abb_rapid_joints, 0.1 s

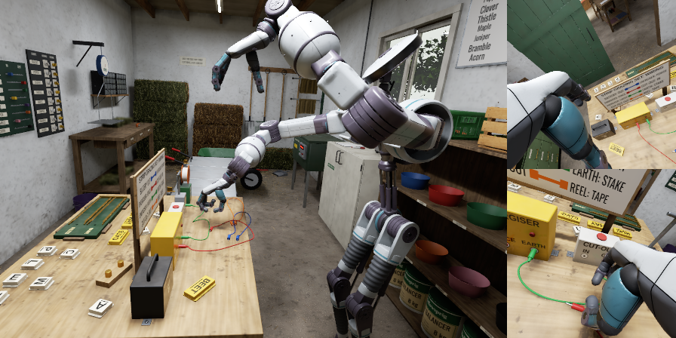R joints 85 43 -95 100 37 -64 100, 753 -148 86, 5 20 -98, 92 -39 -3, 11, tips 24 36 133, 26 81 135, 8 54 93. L joints 108 36 -54 99 67 -109 51, 697 139 655, 0 0 -100, -100 0 0, 119, tips 21 14 152, 30 -130 154, 6 -130 154. Torso joints 544. Base. Camera 867 1074 643, -23 -94 -26, -97 23 6
T_ROB_R: MoveAbsJ [84.9,43.4,-95.0,99.8,36.8,-64.4,99.7], vmax, fine, tool0;
T_ROB_R: g_MoveTo 11.0;
T_ROB_R: Set_thumb [24.0,36.1,133.1];
T_ROB_R: Set_index [25.8,80.7,135.3];
T_ROB_R: Set_middle [8.3,54.2,92.8];
T_ROB_L: MoveAbsJ [108.2,35.8,-53.8,98.8,66.7,-108.5,51.1], vmax, fine, tool0;
T_ROB_L: g_MoveTo 119.0;
T_ROB_L: Set_thumb [21.5,13.6,151.9];
T_ROB_L: Set_index [29.9,-129.6,153.6];
T_ROB_L: Set_middle [5.8,-130.1,154.5];
Set_torso [544.0];
Set_base [0.0,0.0,0.0];

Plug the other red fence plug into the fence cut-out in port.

T_ROB_R: MoveAbsJ [84.4,47.2,-96.5,100.7,35.5,-57.3,92.8], vmax, fine, tool0;
T_ROB_R: Set_thumb [23.8,36.0,133.1];
T_ROB_R: Set_index [25.8,80.9,136.0];
T_ROB_R: Set_middle [8.0,54.5,92.3];
T_ROB_L: MoveAbsJ [108.3,35.8,-53.8,98.7,66.6,-108.5,51.1], vmax, fine, tool0;
